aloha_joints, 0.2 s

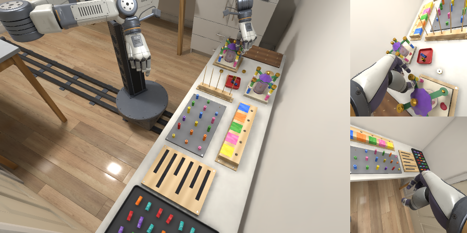R joints 97 54 -92 130 -121 91 -89, 485 -193 1010, 0 0 -100, 97 -26 0, 17, tips 15 24 125, 15 69 126, 6 43 74, -10 40 66, -22 39 60. L joints 111 71 -126 107 76 -38 26, 551 340 922, 0 0 -100, -95 30 0, 15, tips 16 -26 125, 16 -68 126, 6 -44 74, -10 -41 66, -21 -39 60. Torso joints 676. Base. Camera 1014 -471 1517, -44 38 -81, 61 79 4
[1.934, 1.237, -2.192, 1.875, 1.325, -0.671, 0.456, 0.16, 0.016, -0.026, 0.125, 0.016, -0.068, 0.126, 0.006, -0.044, 0.074, -0.010, -0.041, 0.066, -0.021, -0.039, 0.060, 1.694, 0.941, -1.606, 2.274, -2.120, 1.582, -1.553, 0.18, 0.015, 0.024, 0.125, 0.015, 0.069, 0.126, 0.006, 0.043, 0.074, -0.010, 0.040, 0.066, -0.022, 0.039, 0.060, 0.676, 0.000, 0.000, 0.000]

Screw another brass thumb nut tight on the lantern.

[1.908, 1.208, -2.159, 1.950, 1.027, -0.845, 1.004, 0.16, 0.015, -0.027, 0.124, 0.015, -0.068, 0.126, 0.006, -0.044, 0.074, -0.010, -0.041, 0.066, -0.021, -0.039, 0.060, 1.694, 0.941, -1.606, 2.273, -2.120, 1.581, -1.553, 0.18, 0.015, 0.024, 0.125, 0.015, 0.069, 0.126, 0.006, 0.043, 0.074, -0.010, 0.041, 0.066, -0.021, 0.039, 0.059, 0.676, 0.000, 0.000, 0.000]
